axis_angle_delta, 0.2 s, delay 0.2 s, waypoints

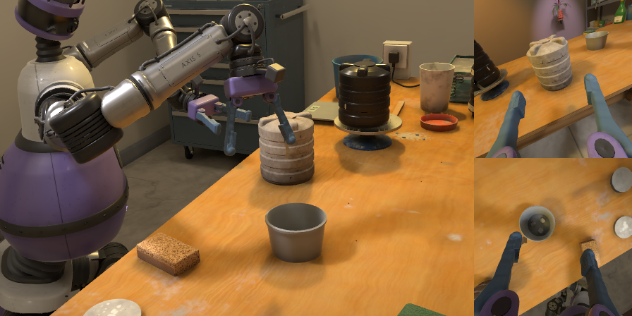R 384 -612 209, 1 -34 -94, -100 -3 0, 100. L 455 -182 108, 49 -85 -21, -86 -50 -1, 100. Camera 79 -1527 577, 25 89 -38, 95 -30 -6

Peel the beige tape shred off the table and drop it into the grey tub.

right position: 1.6 -1.5 -3.0; rotation: 0.46 0.84 -0.28 0.2; gripper: 6.0
left position: 0.0 0.0 0.0; rotation: -0.78 0.05 0.63 0.3
